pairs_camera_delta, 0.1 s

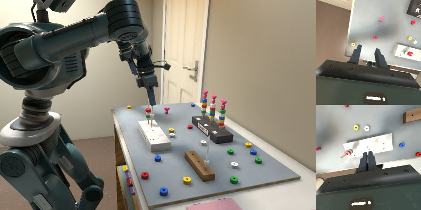R -22 -12 940, 18 91 37, 30 30 -90, 4. L -125 -176 1226, 30 87 39, 31 30 -90, 40. Base. Camera 460, 2 -95 -31

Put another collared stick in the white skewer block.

R: position x=-4 y=+0 z=+6 rotation rx=+0.2 ry=+0.0 rz=+0.2 grip=-4 | L: position x=-2 y=-4 z=+7 rotation rx=+0.3 ry=-0.1 rz=+0.2 | base forward=+0 left=+0 turn_left=+0.0
